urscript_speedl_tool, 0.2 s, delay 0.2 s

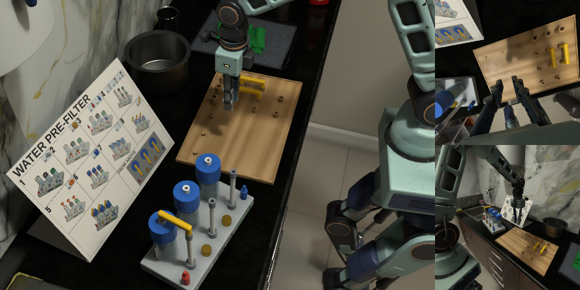R 38 908 951, -1 100 1, 34 0 94, 26. Base. Camera 1082, 0 75 66, 100 0 0

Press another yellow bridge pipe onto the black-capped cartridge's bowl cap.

speedl(in_tool([0.004, 0.264, 0.106, 0.00, 0.00, -0.07]), a=5)
rq_move(206)
set_base([0.000, 0.000, 0.00])
